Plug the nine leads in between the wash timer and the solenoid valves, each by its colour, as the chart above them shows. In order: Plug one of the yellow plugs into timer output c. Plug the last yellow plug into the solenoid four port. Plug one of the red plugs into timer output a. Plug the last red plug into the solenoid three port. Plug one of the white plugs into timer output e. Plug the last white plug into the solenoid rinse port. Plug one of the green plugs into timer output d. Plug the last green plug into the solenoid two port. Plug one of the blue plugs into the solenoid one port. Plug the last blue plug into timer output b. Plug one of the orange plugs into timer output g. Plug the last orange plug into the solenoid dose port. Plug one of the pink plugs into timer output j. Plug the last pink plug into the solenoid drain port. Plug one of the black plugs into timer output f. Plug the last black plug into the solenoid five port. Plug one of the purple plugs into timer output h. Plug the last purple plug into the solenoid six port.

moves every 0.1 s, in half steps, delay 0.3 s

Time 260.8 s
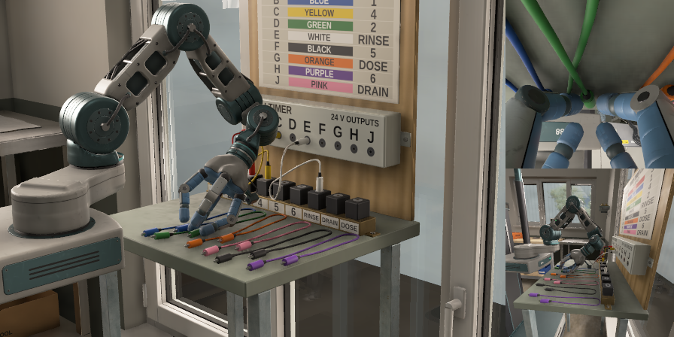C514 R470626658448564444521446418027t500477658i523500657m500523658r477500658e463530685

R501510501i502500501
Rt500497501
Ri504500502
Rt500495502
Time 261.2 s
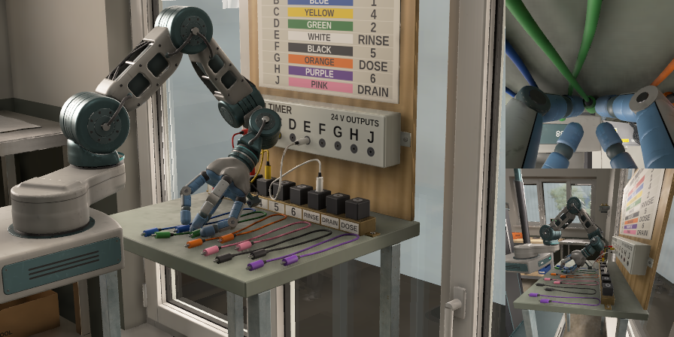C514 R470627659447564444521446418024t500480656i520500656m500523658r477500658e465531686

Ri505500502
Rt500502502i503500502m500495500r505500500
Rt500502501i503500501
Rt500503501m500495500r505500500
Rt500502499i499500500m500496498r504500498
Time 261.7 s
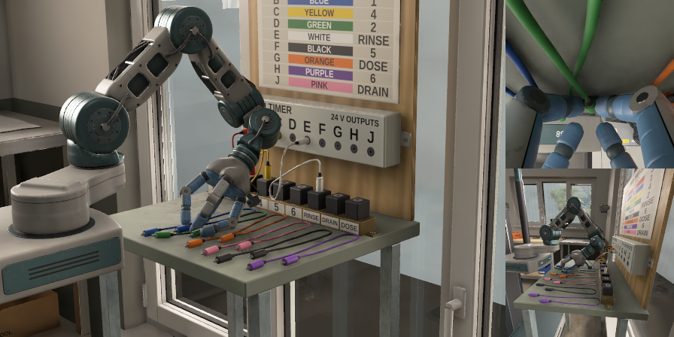C514 R470627659447564444521446418024t500480656i520500656m500523658r477500658e465531686

Rt500508496i490500496m500488494r512500494
Rt500513493i481500491m500481489r519500489
Rt500515492i479500489m500482489r518500489
Rm500487492r513500492
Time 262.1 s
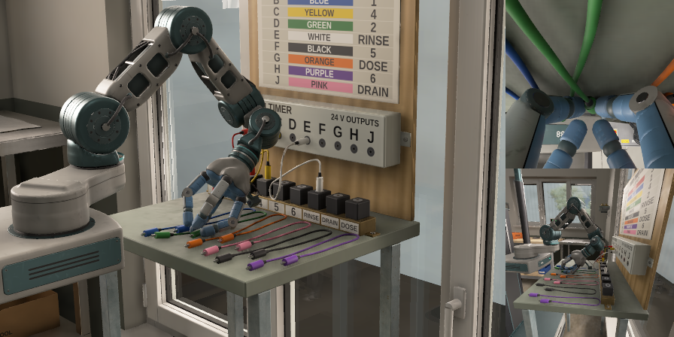C514 R471627659447564444520446418016t500482657i520500656m500517657r483500657e465531686

Rt500514493
hold
hold
R500502500
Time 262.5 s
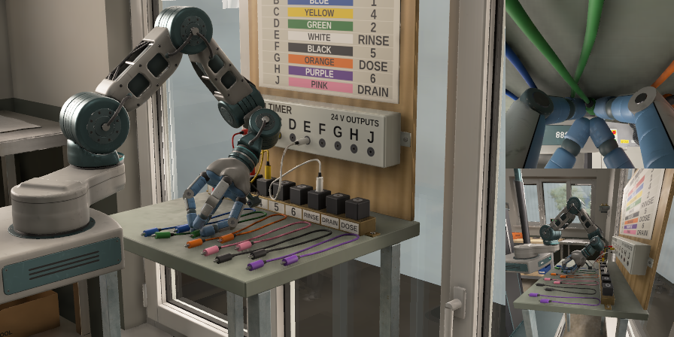C514 R471627659447564444521446418007t500483656i518500656m500509653r491500653e465531686

R501496499
R501486499503498500500
R500474500507494501500t500512495i483500492m500491495r509500495
R501462501516488503500t500507497i490500496m500497499r503500499
R507456504526480504500t500506498i492500497m500499500r501500500
R513450506536470505500t500507497i490500496m500497499r502500499
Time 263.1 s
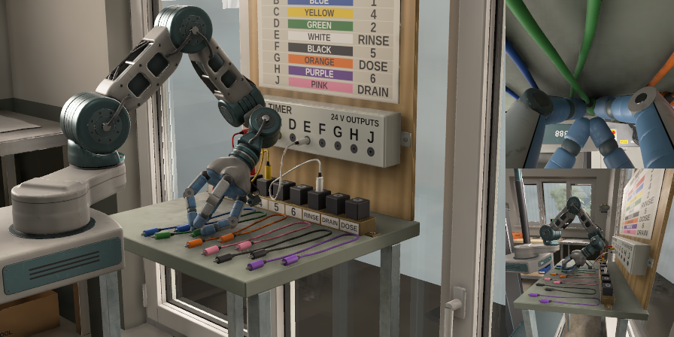C514 R471626659448565444521447418007t500483656i519500656m500509653r491500653e464530685

R516448512544462505500t500508496i487500494m500495497r505500497
R522448517547456505500t500510495i484500492m500492495r508500495
R528448523548450503500t500511494i482500491m500490494r510500494
R531452528545448500500t500512494i480500490m500489494r511500494
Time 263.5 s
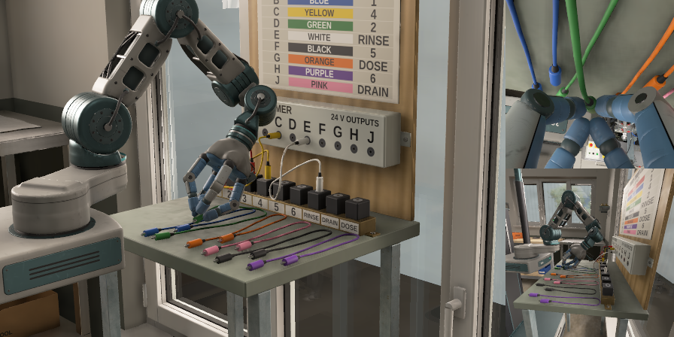C514 R473616660455575451538466414009t500483657i520500657m500511654r489500654e453518677

R533454532545446498500t500514493i479500488m500487492r513500492
R535456536542442495500
R536458538539440492500t500513493i479500488
R536462541536440490500
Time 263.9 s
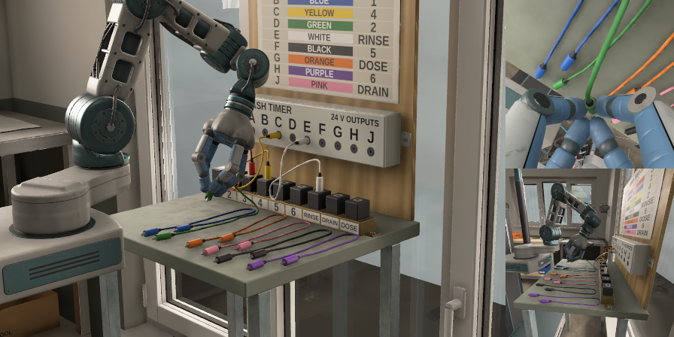C514 R478607665468587464564492424007t500484656i519500657m500510653r490500653e444512670

R536466541536440487500
R538470542533438484500
R536474543529438480500
R535476545526438477500e470500486
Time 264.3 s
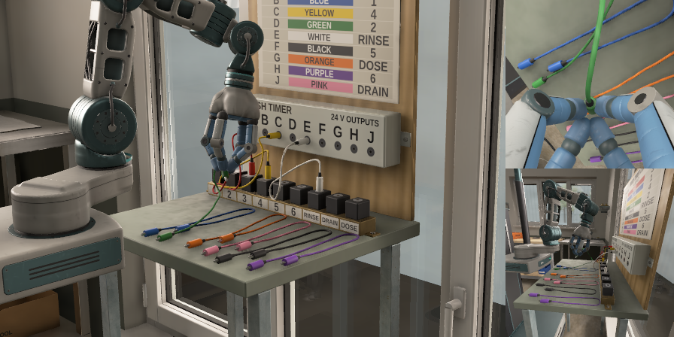C514 R487598675487598482593506463006t500484656i519500657m500509653r490500653e433508661

R534478546523438475500
R534480546520436472500
R532484545517438469500
R531488544515438465500
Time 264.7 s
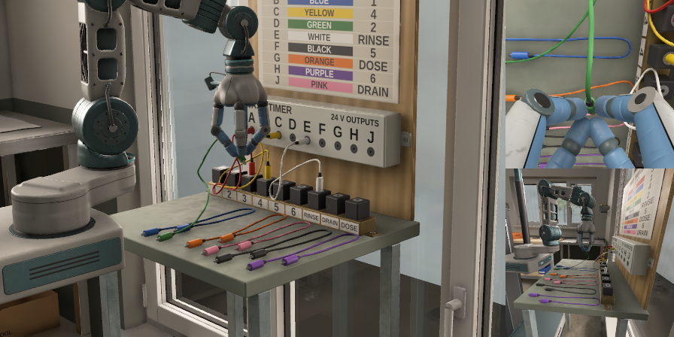C514 R494593683503600498600497503006t500484656i519500657m500509653r490500653e428508658

R527492545514440464500
R525494544509440460500
R525496541506442457500
R522500538503444455500
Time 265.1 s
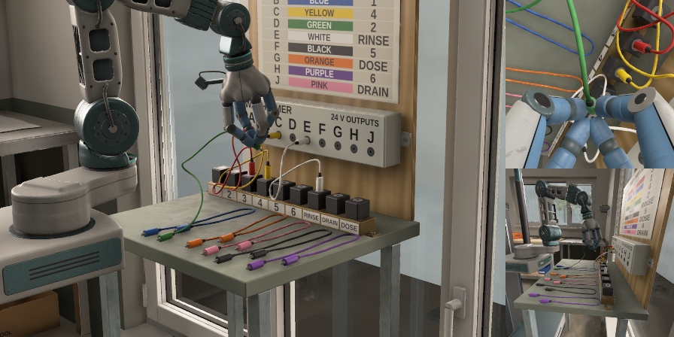C514 R502589693522596517585473545006t500484656i519500657m500509653r490500653e423508655

R519504536502446453500
R516508533499450450500
R513512530496454451500
R513514528495462455500
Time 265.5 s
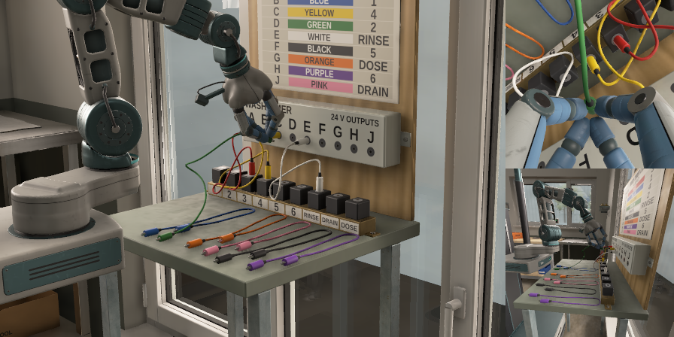C514 R507588703538586534547450572006t500484656i519500657m500509653r490500653e420508652

R515514525494470462500
R515512522496480475500
R515508516498488485500
R512504511t500511495i482500491m500491495r509500495
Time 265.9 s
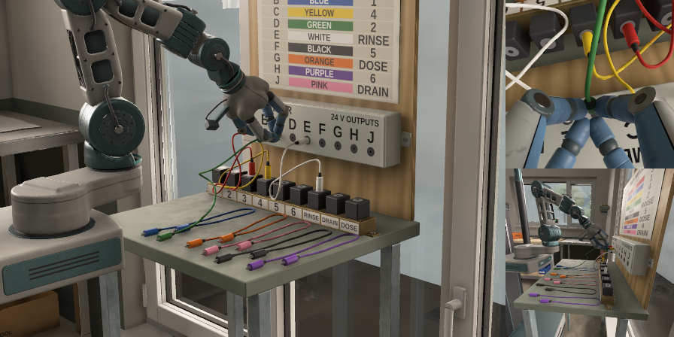C514 R511590710552571548502443582006t500484656i519500657m500509653r490500653e421509651

R507502507t500506498i489500495m500497499r503500499
Rt500505498i491500496m500499500r501500500
hold
hold
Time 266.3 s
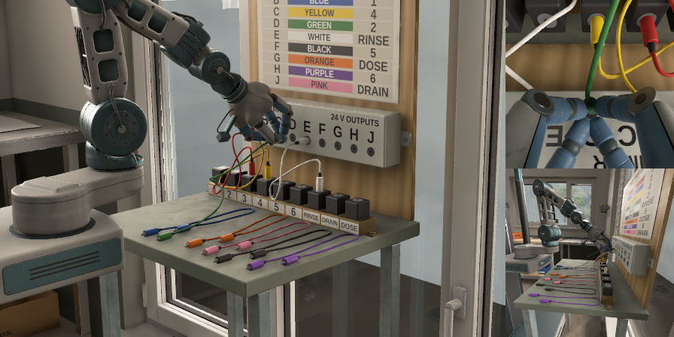C514 R514591714556565552486446583006t500484656i519500657m500509653r490500653e426508652

hold
hold
R503500500500504500500t500507497i489500495m500496498r504500498
R504500501500508500500
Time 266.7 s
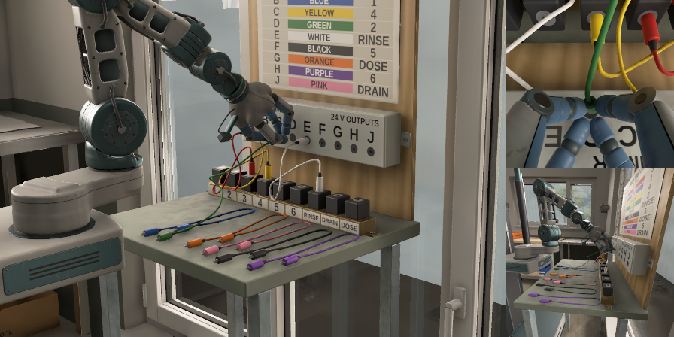C514 R514591715556565552486446583009t500483657i520500657m500511654r489500654e426508652

R506500505500510500500
R506500505500510500500
R507500504
R504498504
R504498504
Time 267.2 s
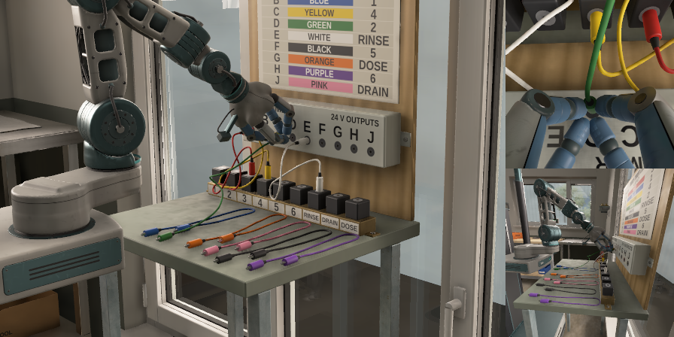C514 R515591715558565550490446583008t500483657i520500657m500511654r489500654e426508653

R503500503
R503500503
hold
R501500501
